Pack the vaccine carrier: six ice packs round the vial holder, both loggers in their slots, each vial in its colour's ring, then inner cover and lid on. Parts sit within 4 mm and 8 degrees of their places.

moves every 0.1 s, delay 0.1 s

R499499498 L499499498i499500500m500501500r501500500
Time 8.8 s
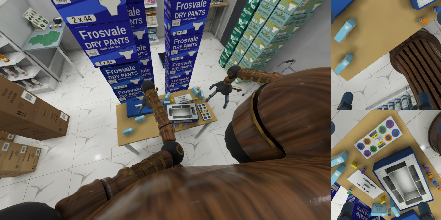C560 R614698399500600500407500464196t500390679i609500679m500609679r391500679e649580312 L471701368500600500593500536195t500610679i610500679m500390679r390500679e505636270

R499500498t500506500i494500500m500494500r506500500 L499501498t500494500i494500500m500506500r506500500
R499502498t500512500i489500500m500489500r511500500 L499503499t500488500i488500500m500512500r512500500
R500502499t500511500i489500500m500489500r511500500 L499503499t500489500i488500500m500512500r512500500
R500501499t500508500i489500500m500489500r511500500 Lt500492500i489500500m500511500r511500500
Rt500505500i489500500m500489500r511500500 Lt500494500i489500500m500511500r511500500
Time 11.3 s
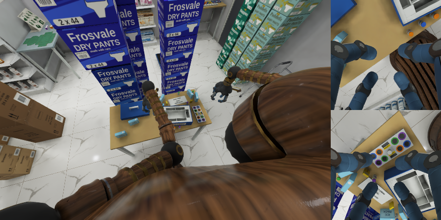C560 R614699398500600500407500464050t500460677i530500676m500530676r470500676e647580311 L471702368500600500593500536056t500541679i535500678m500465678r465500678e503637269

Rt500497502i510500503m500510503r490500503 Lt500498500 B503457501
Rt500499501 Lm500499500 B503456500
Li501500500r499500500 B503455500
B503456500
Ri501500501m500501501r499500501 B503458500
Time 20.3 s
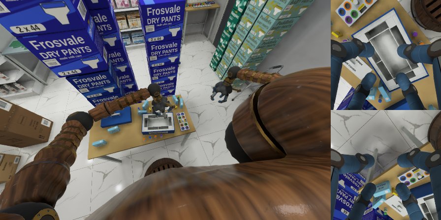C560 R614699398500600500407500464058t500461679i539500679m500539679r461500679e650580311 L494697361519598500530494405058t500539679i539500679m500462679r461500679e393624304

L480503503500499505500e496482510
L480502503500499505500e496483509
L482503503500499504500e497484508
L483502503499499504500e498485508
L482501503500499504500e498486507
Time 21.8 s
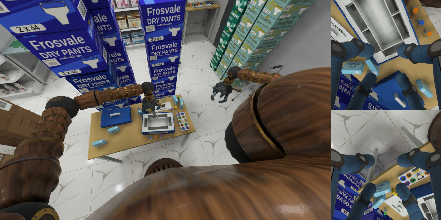C560 R614699398500600500407500464058t500461679i539500679m500539679r461500679e650580311 L471701366501600500536500407058t500539679i539500679m500462679r461500679e385604311

hold
hold
hold
R488501496500504500500
R476503493500507500500
R470504492500509500500
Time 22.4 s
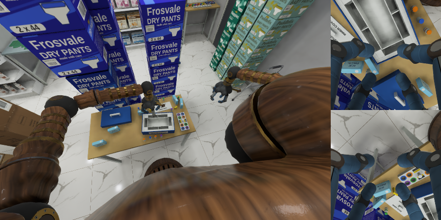C560 R612699397500600500406500467058t500461679i539500679m500539679r461500679e650581311 L470701366500600500536500407058t500539679i539500679m500462679r461500679e385603312

R469504492501510499500
R462505491501512500500e492509512
R455506489500514500500
R452507489500515500500
R452507489500515500500
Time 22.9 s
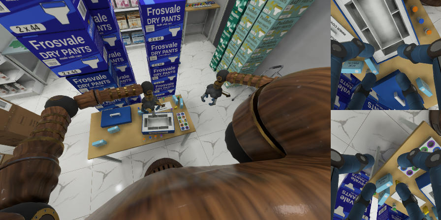C560 R593702393500600500401500488058t500461679i539500679m500539679r461500679e647586316 L470701366500600500536500407058t500539679i539500679m500462679r461500679e385603312

R453506489500515500500
R452506489500515500500e482520518
R451506490500515501500e481520518
R452505490500515501500e479522518
R453504491500515500500e477523518
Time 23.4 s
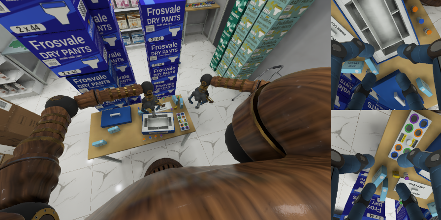C560 R566707388500600500402500518058t500461679i539500679m500539679r461500679e639597324 L470701366500600500536500407058t500539679i539500679m500462679r461500679e385603312

R455503493500514500500e476522518
R462502495500511500500e478518516
R471500498500508500500e482513513
R483497501e488505510
R493494504501499501500
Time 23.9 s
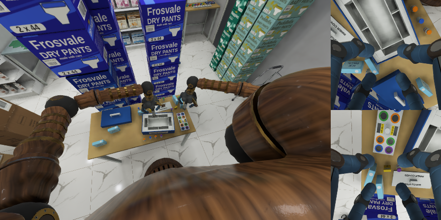C560 R544708385501600500409501540058t500461679i539500679m500539679r461500679e628607332 L471701366500600500536500407058t500539679i539500679m500462679r461500679e386603312

R503494504500496501500
R508497501500494500500
R502503496500495500500
R492508490
R487508489
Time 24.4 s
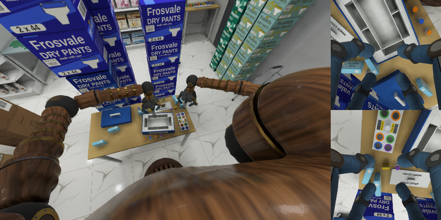C560 R544708387500600500406500535058t500461679i539500679m500539679r461500679e628606333 L470701366500600500536500407058t500539679i539500679m500462679r461500679e385603312

R488505492501502500500
R493502495
hold
R500499498
hold
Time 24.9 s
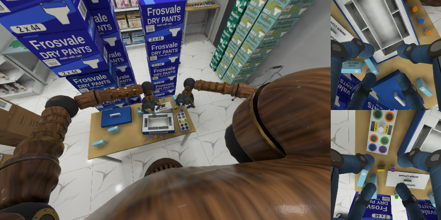C560 R540711384500600500407500536058t500461679i539500679m500539679r461500679e626609333 L471701366500600500536500407058t500539679i539500679m500462679r461500679e386603312

hold
hold
hold
Re498501505 L499498499e501502502
Le501504502
